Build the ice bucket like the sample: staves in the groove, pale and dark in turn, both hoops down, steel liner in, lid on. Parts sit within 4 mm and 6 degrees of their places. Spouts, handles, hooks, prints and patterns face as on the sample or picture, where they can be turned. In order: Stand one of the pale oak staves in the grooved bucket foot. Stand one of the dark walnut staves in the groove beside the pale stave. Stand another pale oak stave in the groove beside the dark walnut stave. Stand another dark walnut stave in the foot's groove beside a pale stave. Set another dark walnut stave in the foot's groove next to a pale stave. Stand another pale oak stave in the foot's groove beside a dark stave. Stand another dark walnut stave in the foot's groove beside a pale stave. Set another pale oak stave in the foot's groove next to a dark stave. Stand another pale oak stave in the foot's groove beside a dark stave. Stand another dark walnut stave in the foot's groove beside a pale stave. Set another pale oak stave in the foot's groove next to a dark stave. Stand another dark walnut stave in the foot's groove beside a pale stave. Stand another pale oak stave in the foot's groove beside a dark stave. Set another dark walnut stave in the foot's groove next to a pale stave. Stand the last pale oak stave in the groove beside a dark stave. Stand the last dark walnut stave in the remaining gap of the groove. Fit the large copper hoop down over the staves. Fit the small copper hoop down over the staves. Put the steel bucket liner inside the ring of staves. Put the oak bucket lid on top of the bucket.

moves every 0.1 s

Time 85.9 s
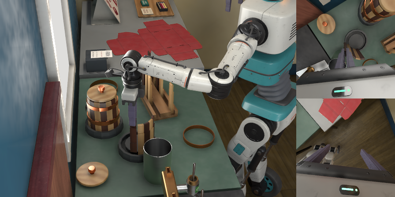C535 R616702757499600500563500578128e690620747 L486732545500600500518500598007e558675527

L502508508
L503509509
L503509509
L501509505
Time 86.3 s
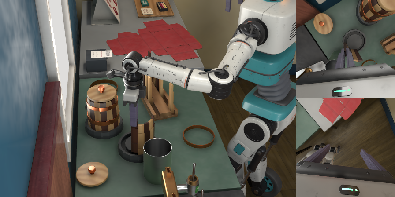C535 R616702757499600500563500578128e690620747 L487735549500600499518501598007e558675527

L500509501501499500500
L500510500
L500510500500500500500e501504500
L500509500
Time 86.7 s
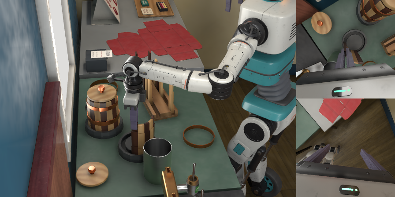C535 R616702757499600500563500578128e690620747 L487740549500600500518500598007e559676527

L500507500
hold
L500501500
hold
hold
